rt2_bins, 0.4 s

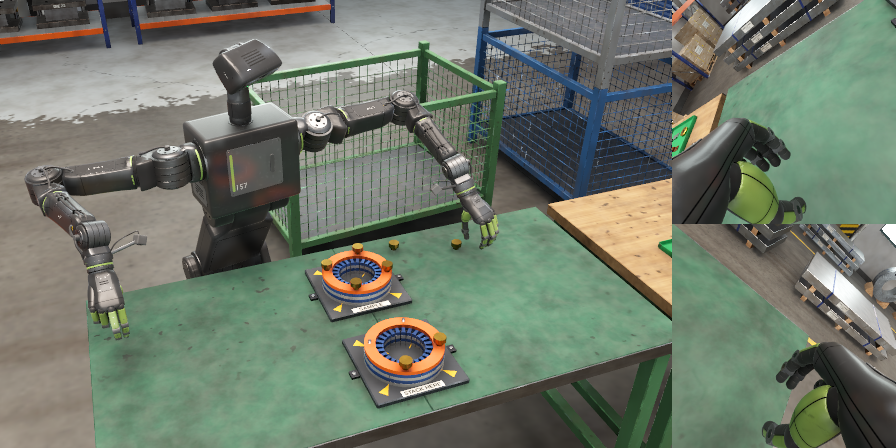R 340 -478 167, 0 1 -100, 99 -17 0, 46, tips 15 17 125, 23 77 125, 6 77 125, -10 41 66, -21 39 60. L 429 535 106, 0 3 -100, -99 -15 -1, 45, tips 15 -17 124, 21 -77 126, 4 -77 125, -13 -78 122, -27 -80 110. Base. Camera 1670 -667 1217, -73 43 -53, 51 86 -1

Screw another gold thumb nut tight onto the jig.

0 127 128 128 128 128 128 134 128 128 128 128 128 128 128 128 128 128 128 128 128 128 128 64 146 104 127 127 176 134 128 128 128 128 128 128 128 128 128 128 128 128 128 128 128 128 128 128
